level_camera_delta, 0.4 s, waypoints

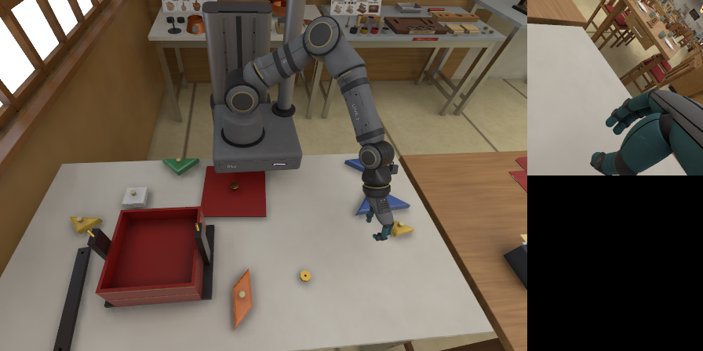R 330 642 356, -2 100 4, 28 4 -96, 33, tips 13 16 104, 20 62 106, 5 62 106. Base. Camera 754, 3 77 64, 100 -4 0

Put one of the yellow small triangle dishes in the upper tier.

R632543557497478497501t500500500i500500500m500500500 B500500500
